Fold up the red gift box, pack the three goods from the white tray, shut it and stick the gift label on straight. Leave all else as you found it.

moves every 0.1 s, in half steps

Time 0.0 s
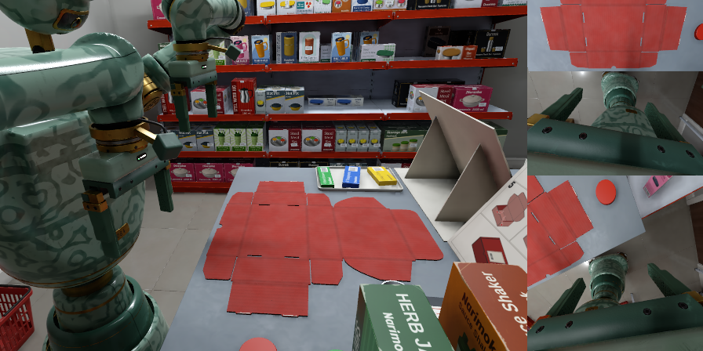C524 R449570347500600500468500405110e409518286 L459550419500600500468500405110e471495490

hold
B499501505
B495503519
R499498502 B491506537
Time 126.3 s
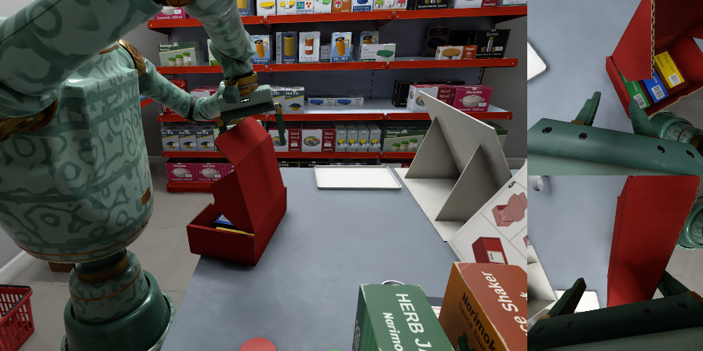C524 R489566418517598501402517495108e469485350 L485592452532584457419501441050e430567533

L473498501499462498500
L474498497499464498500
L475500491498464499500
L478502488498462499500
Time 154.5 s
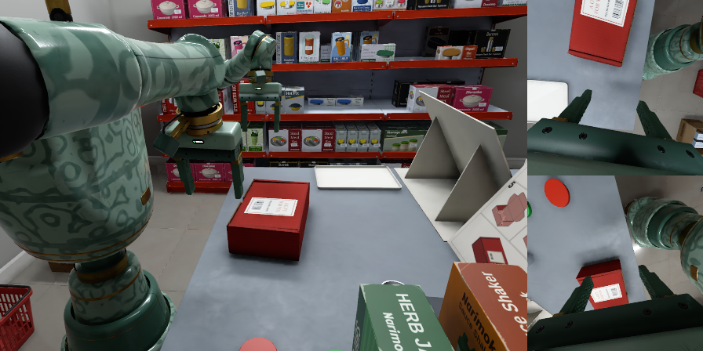C524 R471570376503599517402499520080e449510297 L490571468497598483402501521080e451541531

hold
hold
hold
hold
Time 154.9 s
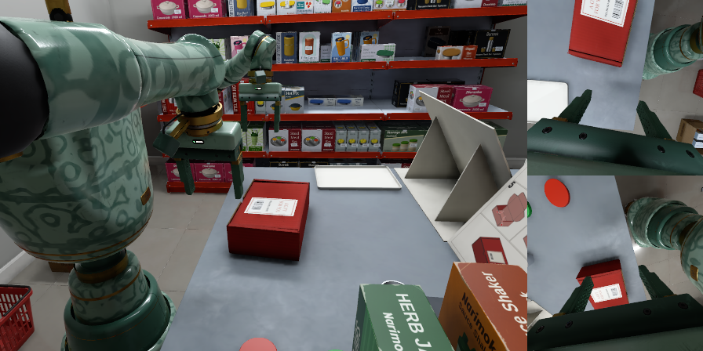C524 R471570376503599517402499520080e449510297 L490571468497598483402501521080e451541531

done
